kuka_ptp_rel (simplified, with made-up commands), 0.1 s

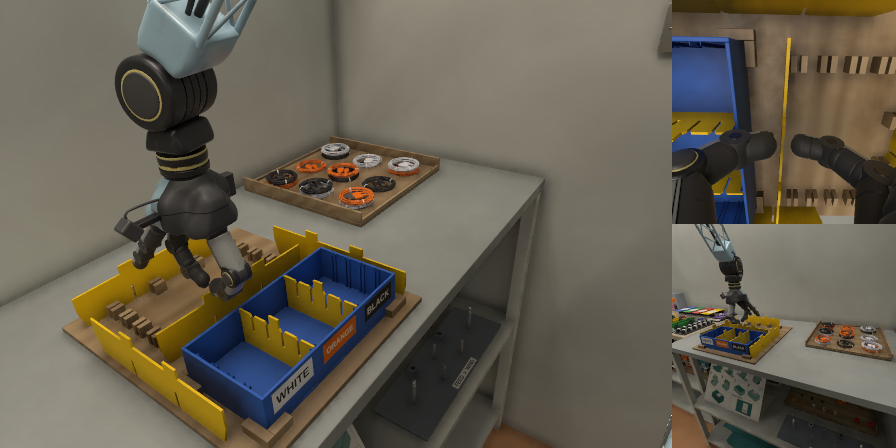R joints -18 39 1 103 0 38 15, 695 214 944, 0 1 -100, 100 7 0, 13, tips 0 -19 158, 30 125 157, 0 17 160, -30 124 157. Torso joints 550. Base. Camera 180 476 1339, 62 -62 -49, -73 -68 -5

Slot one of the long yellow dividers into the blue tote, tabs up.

PTP_REL {A1 -0.02, A2 0.03, A3 0.00, A4 0.08, A5 0.00, A6 -0.13, A7 0.01}
GRIP(13.2)
